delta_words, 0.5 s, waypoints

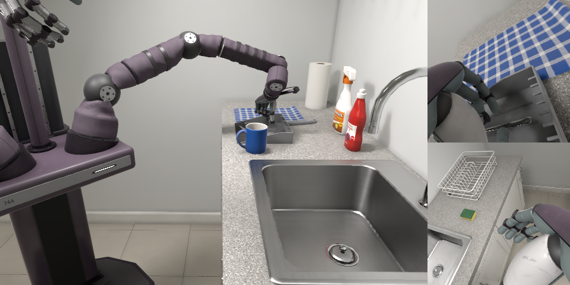R -248 -3 567, 67 66 34, 12 36 -93, 114, tips 15 -24 137, 21 109 141, 4 109 141, -13 110 136, -28 111 118. L 240 446 1290, 4 100 7, 20 6 -98, 9, tips 16 -24 121, 16 -60 122, 6 -35 79, -8 -32 69, -22 -32 62. Camera 1383, 0 39 92, 100 1 0

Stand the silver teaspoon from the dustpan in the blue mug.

R right 0 tipaway 0 L left 1 down 21 away 2 ccw 2 close 4t500496499i500505500m500500500r500500500l500500499
